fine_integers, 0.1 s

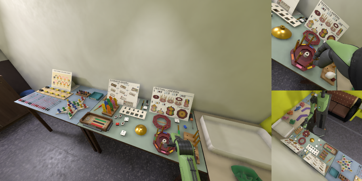R 467 -211 929, 0 0 -100, 98 -19 0, 2, tips 15 38 124, 24 54 125, 6 56 125, -10 43 56. Base. Camera 138 9 1609, 81 8 -58, 10 -99 0
46719,-21133,92941,24223,19994,-32,193,1543,3803,12379,2405,5390,12537,628,5601,12534,-1005,4284,5584,0,0,0

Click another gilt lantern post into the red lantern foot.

46711,-21048,92631,24239,19955,-52,0,1696,5397,11815,2195,4595,12231,579,4745,12111,-1003,4246,5617,-1,-1,3
